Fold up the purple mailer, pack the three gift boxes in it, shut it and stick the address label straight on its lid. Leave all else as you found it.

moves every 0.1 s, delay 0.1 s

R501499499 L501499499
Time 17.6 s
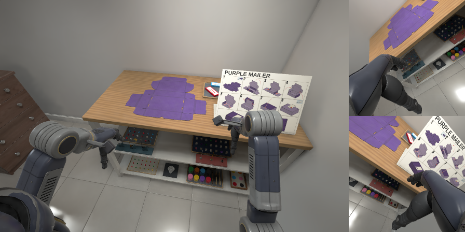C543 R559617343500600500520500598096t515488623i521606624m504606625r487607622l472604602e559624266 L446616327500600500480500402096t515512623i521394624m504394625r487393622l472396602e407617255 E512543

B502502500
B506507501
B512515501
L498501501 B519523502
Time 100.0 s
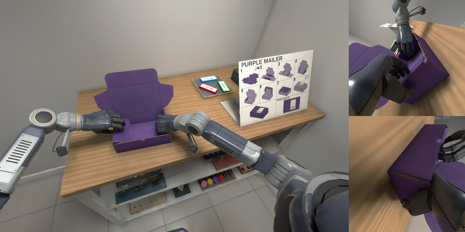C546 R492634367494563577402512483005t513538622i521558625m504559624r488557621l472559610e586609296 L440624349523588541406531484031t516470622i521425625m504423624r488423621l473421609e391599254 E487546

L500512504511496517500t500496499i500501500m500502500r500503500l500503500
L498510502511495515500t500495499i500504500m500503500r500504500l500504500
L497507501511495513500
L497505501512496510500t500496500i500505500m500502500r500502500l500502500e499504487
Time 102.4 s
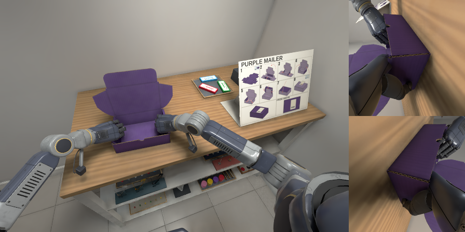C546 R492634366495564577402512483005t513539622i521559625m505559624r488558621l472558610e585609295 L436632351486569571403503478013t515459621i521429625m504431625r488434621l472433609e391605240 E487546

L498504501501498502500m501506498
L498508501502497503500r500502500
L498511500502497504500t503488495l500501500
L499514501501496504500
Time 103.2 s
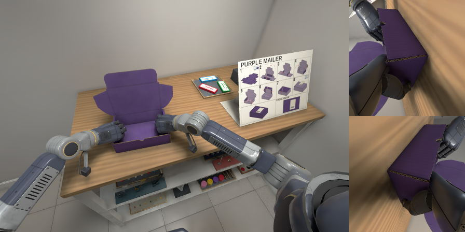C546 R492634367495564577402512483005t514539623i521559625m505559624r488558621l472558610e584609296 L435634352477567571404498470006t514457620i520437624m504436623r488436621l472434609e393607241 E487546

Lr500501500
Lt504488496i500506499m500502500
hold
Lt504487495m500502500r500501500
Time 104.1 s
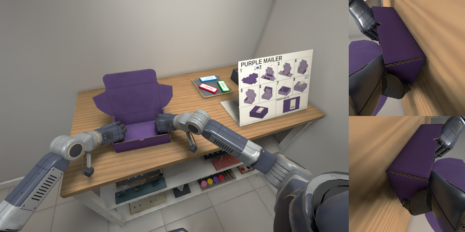C546 R492633366493565575402508484005t514539623i521559625m505559624r488559622l472558610e585609295 L436634352473567569405494469005t513458622i520439624m504438624r487437621l472437609e394608241 E487546

R503497506 L504496510503500501500i500508498
R507498511501498501500 L510497515503498501500i500509497r500502500
R510499518501497501500 L517498522502496500500t502490497i500507498m500503499r500501500
R512500524500496501500 L522499527501495500500i500506498
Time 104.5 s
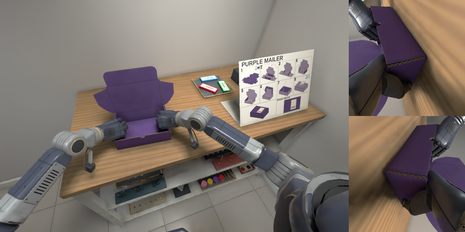C546 R494631369492566575402506484005t513539623i521558624m505559624r488559621l472559610e587607296 L437633356472565571405494469005t514458622i521438624m504438624r487437621l472438609e395607245 E487546

R512500527500495501500 L522499526501496500500t502487495r500502500
R511499527500495501500i500493498m500497499 L519499521501496500500t503484493i500506498m500503499
R508499522500496501500t504520492 L512499512t503483493i499507498m500504499
R505499516500497501500t503518493m500498499 L506499504r500503499
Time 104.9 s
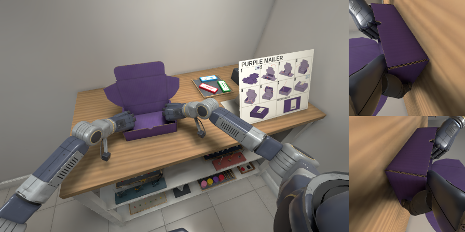C546 R500632382487566574403506478005t514538623i521557624m505558624r488558621l472558610e588601300 L444633367468565569407494463006t514459623i521439624m504438624r487438622l472438609e400607256 E487546

R502499508t503515495i499495498m499498499 L502499499i499508498l501501500
R501500501500499500500t502511496i499496498m500498499r500498499 Lt502489496i500506499m500503499r500502499
R501500499500499501500t501505499i500498500m500499500r500499500 L500500498501500499500t501496498i500503499m500502499r500501500l500501500
R501500499500499501500t500499500i501500500m501500500r500501500l500501500 L500500498501501499500t500501500i500500499m500500499r500499500l499499500
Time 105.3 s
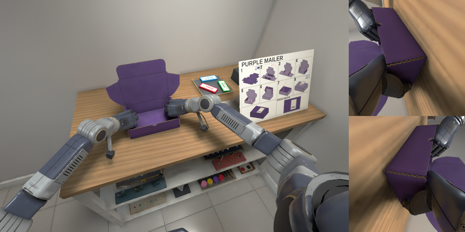C546 R501632386484566574403505475005t514538623i521558625m504559624r488559621l472558610e587600302 L446633368468565569408494462005t514458622i520438625m504437625r487438622l473439609e401607258 E487546

R501499499t500498500i501501500m500502500r500502500l500502500 L500500498t500502500i500499500m500498500r500498500l499497500
R501499499t500500499i500499500m500499500r500499500l500499500 Lt500499500m500499500r500499500l500499500
R501499499500499501500t500499500i500501500m500501500r500501500l500501500 L500499499500501499500t500501500i500499500m500499500r500498500l500498500
R501499499t500498500i500502500m500502500r500502500l500503500 L500498499t500502500i500498500m500498500r500498500l500497500
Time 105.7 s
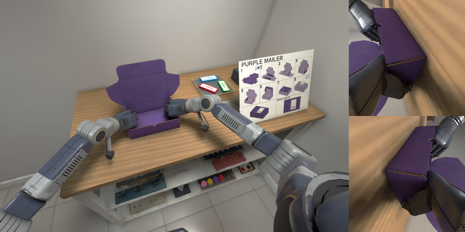C546 R501632386483566573404504474009t514537623i522560625m504561625r488560622l472560610e587600302 L446633368469565569407495463009t514460623i521436625m504436625r487436622l472437609e401608257 E487546

R501498499t501486501i500513500m500511500r500512500l499513500 L500498499501501500500t501517501i500487500m500489500r500490500l500490500
Rt501493501i499509500m500506500r500504500l500506500 L500498498t501509501i500494500m500497500r500499500l501496500
R500491496499499501500t501489501i499510500m500510501r500509500l501509500 L501491496500502498500t501515501i500490500m500491500r500492500l501490500e494493501
R501483494497498501500t501497500i499501500m500502500r500502500l501504499 L502483495499502497500t500506500i500498500m500498500r500498500l500496500
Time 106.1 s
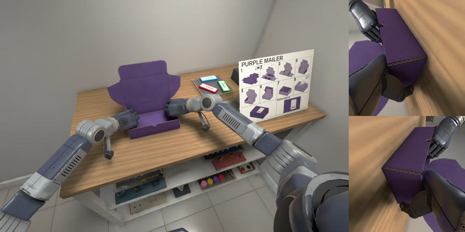C546 R501631386482566573404503473026t514528624i522569625m504568625r488568622l472568610e587600302 L446633368470565570407496464028t514471624i521428625m504429625r487430622l472430610e400607257 E487546

R502477493495497501500t500489500i500508500m500510500r500510500l500511499e505486507 L502477493497502497500t500514500i500490500m500489500r500489500l500489500
R503475491494497500500t500497500i499500500m500502500r500502500l500504500 L502475490495502496500t500505500i500499500m500498500r501497500l500497500
R507474488491499499500t500490500i500508500m500509500r500509500l500510500 L501475486492502496500t500511500i500491500m500491500r501490500l500490499
R510474485488499498500t500497500i500501500m500502500r500502500l500503500 L500475481489501495500t500503500i500499500m500499500r500497500l500495500
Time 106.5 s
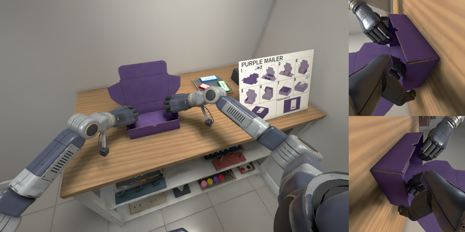C546 R502623383479570568405501469040t515520624i521575625m504575625r488574622l473577609e589595304 L447624365475569568406499467046t515482624i521421625m504422625r487423622l472421610e397602258 E487546

R513474483487499496500t500490500i500510500m500510500r500510500l500510500 L499474478487500495500t500511500i500490500m500491500r500489500l500489499
R514475482486500496500t500498500i500502500m500501500r500502500l500504500 L498475477486500495500t501503500i501500500m500499500r500498500l500496500
R508481471487500502500t500491500i500509500m500508500r500509500l500508499e511490497 L484476476489503496500t501504500i500498500m500497500r500497500
R499489458489500511500t500498500i500501500m500501500r500502500l500502500e515511482 L467479476493506497500t500497500i500503500m500502500r500502500l500503500
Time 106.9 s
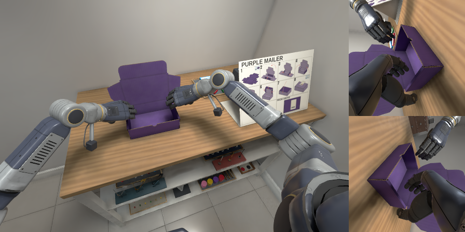C546 R508612376482583553405499469054t515513624i521581626m504582625r488582622l473586610e593586306 L447614356482582554405500468060t515490624i521415625m504416625r488415622l472411609e392595260 E487546

R493494449490501516500t500494500i500506500m500506500r500506500l500504500e514527470 L461483477496508497500t500494500m500501500r500503500l500505500
R491495445490501518500t501498500i500502500m500502500r500502499l500500501e510534464 L463487480497509497500t500497500i500502500r500502500l500501500
R491495444490501519500e506537459 L476492487498507498500t500494500i500503500m500501500r500502500l500502500
R492496445490501519500i500499500m500499500e502539455 L491498495t500501500i500502500m500502500
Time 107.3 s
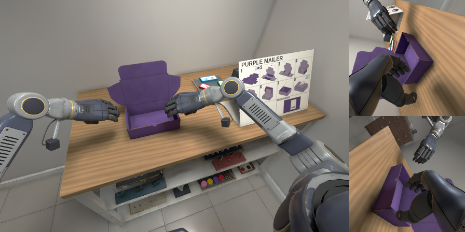C546 R505609355465585540408475472064t515508624i521586626m504586625r488587622l473589609e599595295 L433606346491587549402502479054t515486624i521417625m504417625r488418622l472416609e386592252 E487546

R493496445490500519500e496538451
R493496446490500518500t500501500r500499500l500499500e489537447 L500500500
R492496450491501516500e484533448
R493497456492500514500i500499500m500499500e481528450
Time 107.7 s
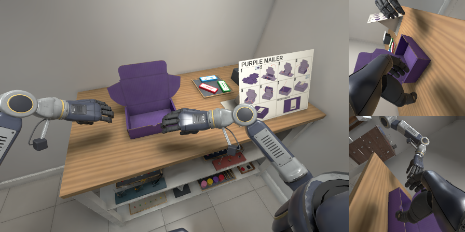C546 R501606330442576529419446479063t515508624i521585626m504586625r488587621l473588609e598612272 L431606345493587549402503481052t515487624i521419625m504419625r488418622l472417609e386591252 E487546

R494498465493500512500t500505500e481520458
R496498473495500509500t500501500e484513467
R498499484497500505500e490506482
hold
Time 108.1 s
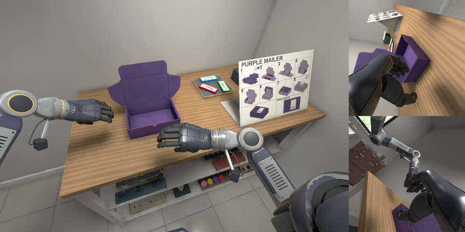C546 R498604315429567522430430486059t515511624i521585626m504585625r488586621l473587609e590622253 L431606345493587549402503481053t515487624i521419625m504419625r488418622l472417609e386591252 E487546

R500500498
hold
hold
hold
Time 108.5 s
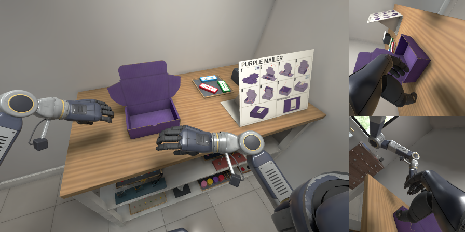C546 R498604313428566522431429486060t515510624i521585626m504585625r488586621l473587609e589622251 L431606345493587549402503481053t515487624i521419625m504419625r488418622l472417609e386591252 E487546

hold
R501499498 L500499498
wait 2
R501500499
hold
B500499500
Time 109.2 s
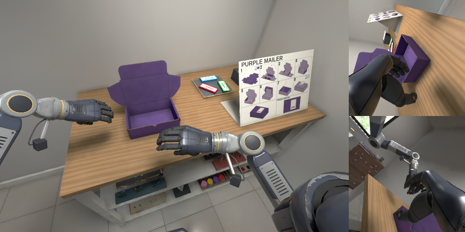C546 R498604313428566522431429486060t515510624i521585626m504585625r488586621l473587609e590622251 L430606345493587549402503481053t515487624i521419625m504419625r488418622l472417609e386591252 E487546

B502494499
B505486498
B507477497
B509469496
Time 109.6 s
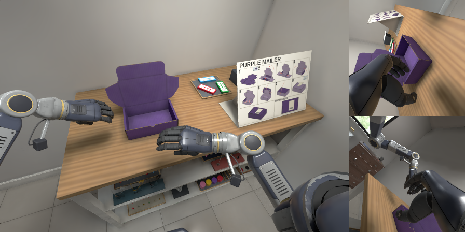C546 R498604313428566522431429486060t515510624i521585626m504585625r488586621l473587609e590622251 L431606345493587549402503481053t515487624i521419625m504419625r488418622l472417609e386591252 E487546

L504499500 B512461495
B514455494
B515449494
B517444493
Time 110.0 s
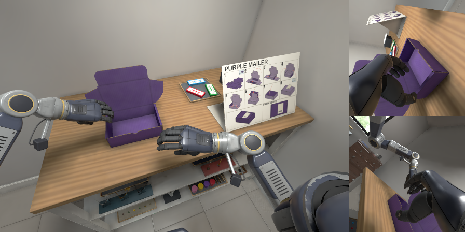C546 R498604313428566522431429486060t515510624i521585626m504585625r488586621l473587609e587622250 L431606345493587549402503481053t515487624i521419625m504419625r488418622l472417609e384591250 E487546

B518440492
B519437492
B520435492
B520434491
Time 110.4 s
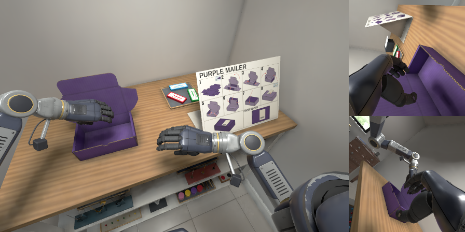C546 R498604313428566522431429486060t515510624i521585626m504585625r488586621l473587609e586622249 L431606345493587549402503481053t515487624i521419625m504419625r488418622l472417609e383591250 E487546

B520434491
B519435492
B519437492
B518440492
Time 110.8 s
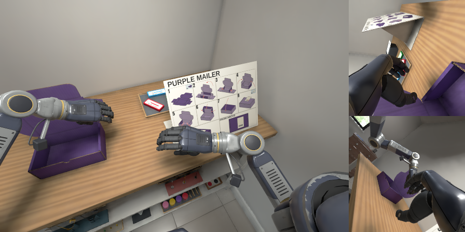C546 R498604313428566521431429486060t515510624i521585626m504585625r488586621l473587609e586622249 L431606345493587549402503481053t515487624i521419625m504419625r488418622l472417609e382591249 E487546

B517444493
B515449494
B514455494
B512463495
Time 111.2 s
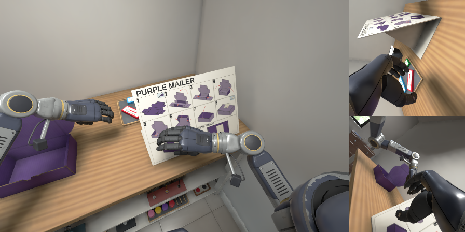C546 R498604313428566521431429486060t515510624i521585626m504585625r488586621l473587609e587622249 L430606344493587549402502481053t515487624i521419625m504419625r488418622l472417609e383591250 E487546

B509470496
B506478497
B504486498
B502494499
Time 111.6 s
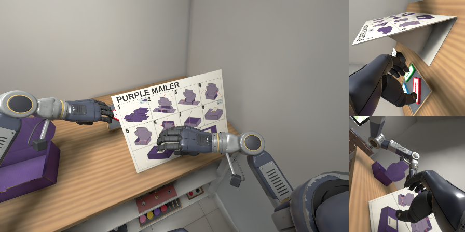C546 R498604313428566521431429486060t515510624i521585626m504585625r488586621l473587609e588622250 L430606344493587549402502481053t515487624i521419625m504419625r488418622l472417609e384591251 E487546

hold
hold
hold
hold
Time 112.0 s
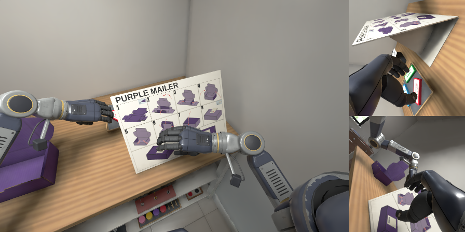C546 R498604313428566522431429486060t515510624i521585626m504585625r488586621l473587609e590622251 L431606345493587549402503481053t515487624i521419625m504419625r488418622l472417609e386591252 E487546

hold
L499506509499493499500
L496512520498486499500
L496516530498480498500
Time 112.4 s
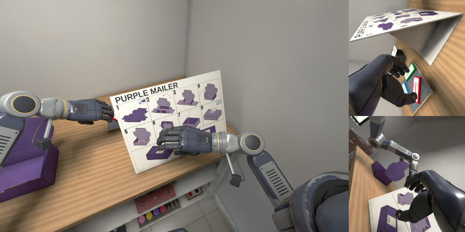C546 R498604313428566522431429486060t515510624i521585626m504585625r488586621l473587609e590622251 L430608348490588547403503474053t515487624i521419625m504419625r488418622l472417609e386592252 E487546

L498517537498476498500
L499521543497472497500
L499522546497471497500e516495531
L502520545498472498500e519493534
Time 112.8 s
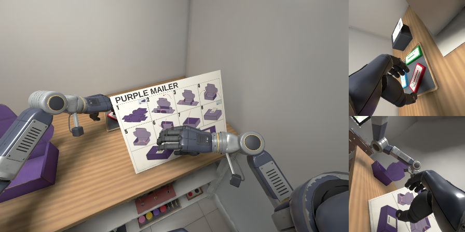C546 R498604313428566522431429486060t515510624i521585626m504585625r488586621l473587609e590622251 L428617364478591536420505440053t515487624i521419625m504419625r488418622l472417609e391592261 E487546

L505515541499473498500e522493534
L510508529499477498500
L513502516499483499500
L510499506500490499500
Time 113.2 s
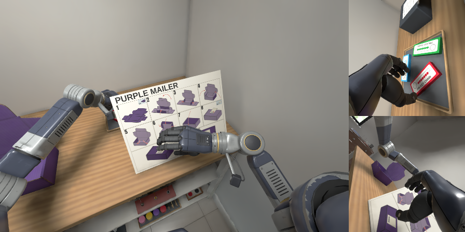C546 R498604313428566522431429486060t515510624i521585626m504585625r488586621l473587609e590622250 L430623379470593523447504415053t515487624i521419625m504419625r488418622l472417609e399589275 E487546

hold
hold
hold
L500500499
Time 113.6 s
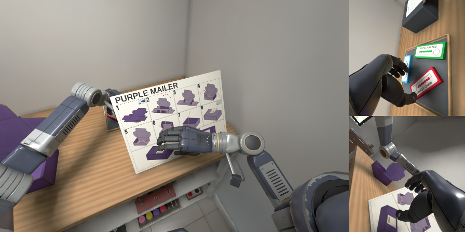C546 R498604313428566522431429486060t515510624i521585626m504585625r488586621l473587609e590622251 L432623380469593522452505413053t515487624i521419625m504419625r488418622l472417609e402589277 E487546

hold
L500500499
L499500499
hold
L500500499
hold
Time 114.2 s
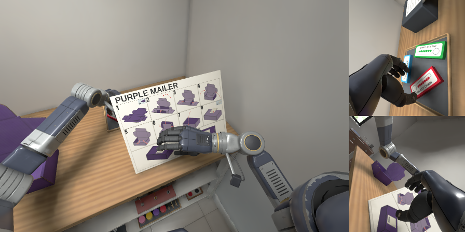C546 R498604313428566522431429486060t515510624i521585626m504585625r488586621l473587609e590622251 L432623380469593522452505413053t515487624i521419625m504419625r488418622l472417609e402589277 E487546

hold
E508499
E532497
E562495
E584493
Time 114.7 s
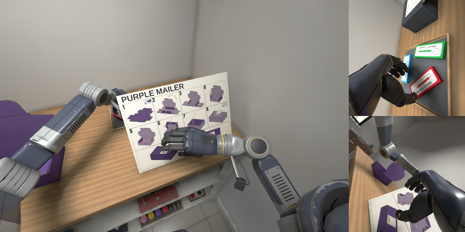C546 R504604313430566527430429491060t515510624i521585626m504585625r488586621l473587609e591622244 L443623385471593524446505416053t515487624i521419625m504419625r488418622l472417609e405589284 E491546

E585493
E564494
hold
hold
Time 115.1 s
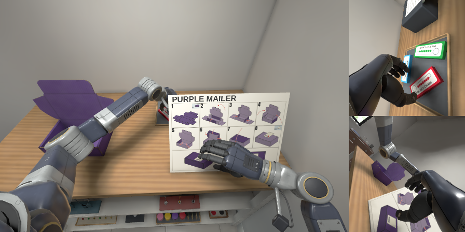C544 R531605307442566548431429514060t515510624i521585626m504585625r488586621l473587609e591623214 L497624395480593532421505438053t515487624i521419625m504419625r488418622l472417609e429590312 E510544

hold
hold
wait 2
L499500499
L499507498
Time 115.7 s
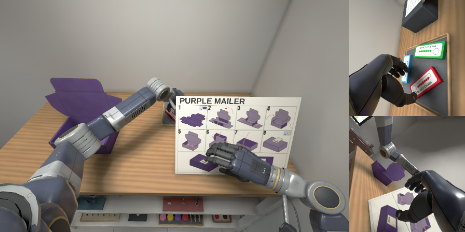C544 R534605306444566550431429517060t515510624i521585626m504585625r488586621l473587609e591623211 L502624395481593533419505441053t515487624i521419625m504419625r488418622l472417609e432590314 E512544

L499514497
L499517497500501500500
L499517498t500499500r500501500
L499516499i500501500m500501500
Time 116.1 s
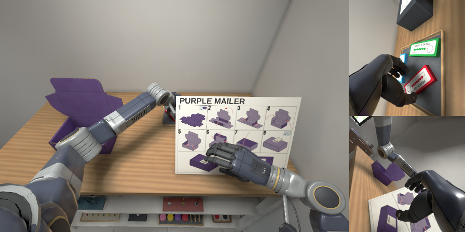C544 R534605306444566550431429517060t515510624i521585626m504585625r488586621l473587609e591623211 L502630394482593533419504442053t515487624i521419625m504419625r488418622l472417609e431592313 E512544

L499513499m500500501l500501500
L500510498t500495500i500503500m500501500r500501500
L500507499t500500501i500501500
L500504499
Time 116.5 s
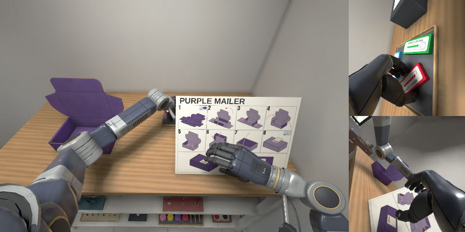C544 R534605306444566550431429517060t515510624i521585626m504585625r488586621l473587609e591623212 L502636394482593533419505442049t515485624i521421625m504420625r488420622l472418609e432595311 E512544

L499503499
Lt501501500
Lt501497500i500503500m500504500r500504500l500504500
Li500502500m500501500
L498503500500500500500t502491499i500505500m500502500
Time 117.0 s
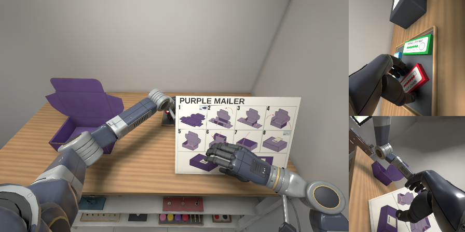C544 R534605307444566550431429517060t515510624i521585626m504585625r488586621l473587609e591623212 L502636394481593533419504442049t514485624i521421625m504421625r488421622l472419609e432596312 E512544

Lt502484497i500507499m500503499
Lt502481497i500509499m500504499
Lm500505499r500505500l500505500
Lt502489498i500507499
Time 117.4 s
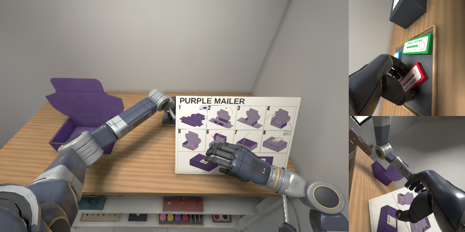C544 R534605307444566550431429517060t515510624i521585626m504585625r488586621l473587609e591623212 L502636395481593533419504442041t514479624i521424625m504423625r488424622l472422609e432596312 E512544

Lt501493499i500506499m500503500
Lt502488498i500509499m500504500
Lt502486497i500510498m500505499
Lt502485497r500501500l501501500
Lt502484497i500511498m500505499
hold
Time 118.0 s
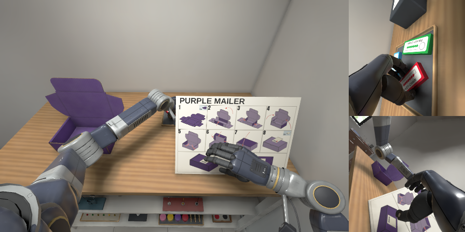C544 R534605307444566550431429517060t515510624i521585626m504585625r488586621l473587609e591623212 L502636395482593533419505442040t514479624i521425625m504424625r488429622l473427609e432596312 E512544

Ll500501500
hold
L499499499
L499494499e498494503
L499486499
L499479499
L493477496500503500500
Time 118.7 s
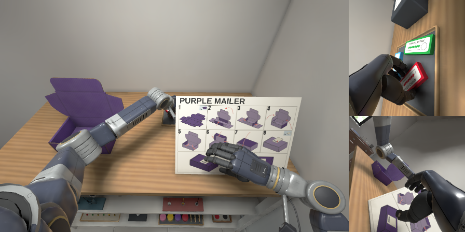C544 R534605306444566550431429517060t515510624i521585626m504585625r488586621l473587609e591623211 L502633394481593533419504442040t514479624i521425625m504424625r488429622l473428609e431594312 E512544

L480479491500510500500
L469482482500514500500
L462484469500514500500
L461485458500512500500e459507470
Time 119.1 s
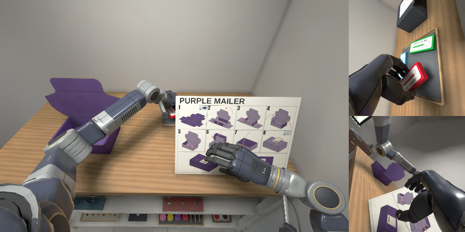C544 R534605306444566550432429517060t515510624i521585626m504585625r488586621l473587609e591623211 L494624390485593535412504452040t514479624i521425625m504424625r488429622l473428609e423592309 E512544

L463483453499507500500e461506467
L464482452499502500500e466507465
L462483452499497500500e470507462
L459484455499492500500e473507460
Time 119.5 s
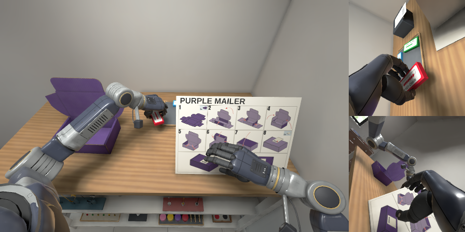C544 R534605306444566550431429517060t515510624i521585626m504585625r488586621l473587609e591623212 L478617372490592537408505462040t514479624i521425625m504424625r488429622l473428609e406596295 E512544

L456485458499487500500e477507459
L453487463499482500500e481506458
L449490469499477500500
L446493477499474501500
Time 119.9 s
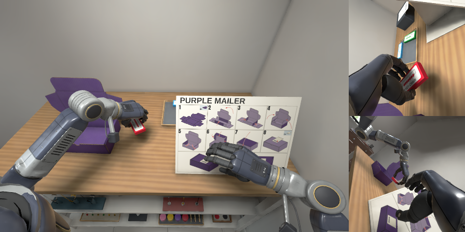C544 R534605307444566550431429517060t515510624i521585626m504585625r488586621l473587609e591623212 L459611354484592535416505446040t515479624i521425625m504424625r488429622l473428609e396599276 E512544

L445496485499471501500
L444499494499470500500
L445501501499469500500e497500486
L446503508500470500500e497498494
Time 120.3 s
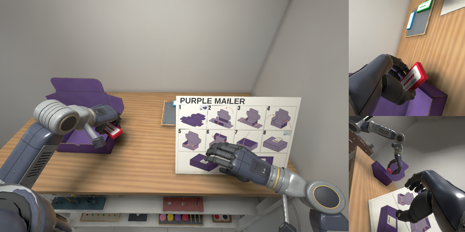C544 R534605307444566550431429517060t515510624i521585626m504585625r488586621l473587609e591623212 L435609347471593524445505417040t515479624i521425625m504424625r488429622l473428609e394603262 E512544

L448505514500471501500e499498502
L453509517500474501500e501499507
L462512518500480501500e502500508
L475510514500487501500e501501507
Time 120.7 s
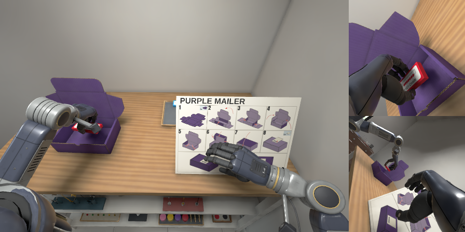C544 R534605307444566550431429517060t515510624i521585626m504585625r488586621l473587609e591623212 L412612352464593510484504401040t515479624i521425625m504424625r488429622l473428609e393602261 E512544

L489504506
hold
L501499499501500500500
hold
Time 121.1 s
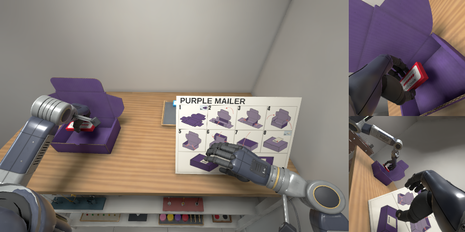C544 R534605307444566550431429517060t515510624i521585626m504585625r488586621l473587609e591623212 L405614355463593505496504400040t515479624i521425625m504424625r488429622l473428609e394602263 E512544

hold
hold
L501499499
L502498499
hold
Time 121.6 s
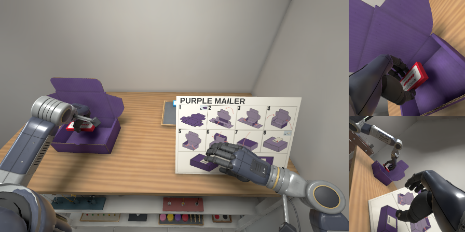C544 R534605307444566550431429517060t515510624i521585626m504585625r488586621l473587609e591623212 L405614355463593506496504400040t515479624i521425625m504424625r488429622l473428609e394602263 E512544

hold
hold
L500515499
L501531499
L501536500t500485497i499510499m501506499
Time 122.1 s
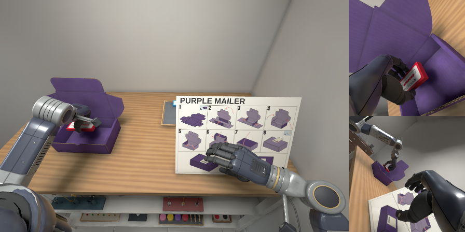C544 R534605307444566550431429517060t515510624i521585626m504585625r488586621l473587609e591623212 L406617355463593506496504400040t515479624i521425625m504424625r488429622l473428609e395604262 E512544

L501534500e511515488
L501528499e508510490
L501520498
L501514499t501490499i499508499m500504499
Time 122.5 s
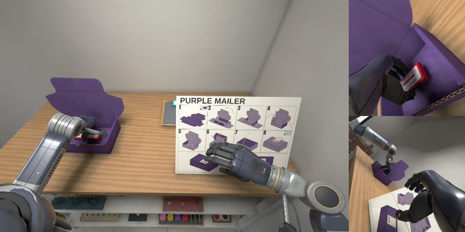C544 R534605307444566550431429517060t515510624i521585626m504585625r488586621l473587609e591623212 L406632355463593506496504400040t514479624i521425625m505424625r488429622l473428609e400610257 E512544

L501511499t501493499i499506499m500503499
L500505499t500497500i500502500m500501500
Lt500500499i501499500m500499500r500499500l500499500
Lt500501500i501497500m500497500r500497500l500497500
